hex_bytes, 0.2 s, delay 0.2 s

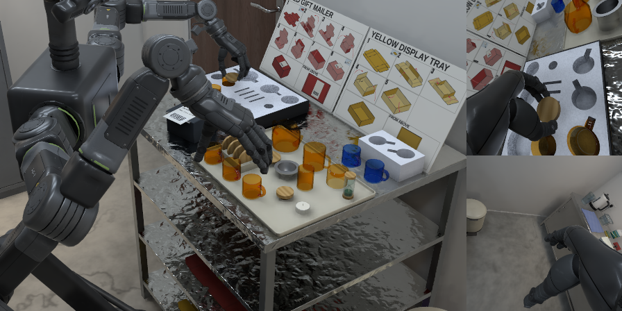R -1 621 977, 0 100 0, 99 0 -13, 96, tips 15 -12 123, 21 106 124, 4 106 125, -13 107 122, -28 104 102. L 1 925 1969, 0 100 0, -91 0 41, 41, tips 15 -18 124, 24 -73 125, 6 -73 125, -10 -42 56, -22 -42 51. Base. Camera 1036, 0 53 85, 100 0 0

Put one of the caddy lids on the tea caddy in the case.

80580380080080080000080080080080080080080080080080080080080080080071F8AF857800800800BAD800800800800800800800800800800800800800800800800800800
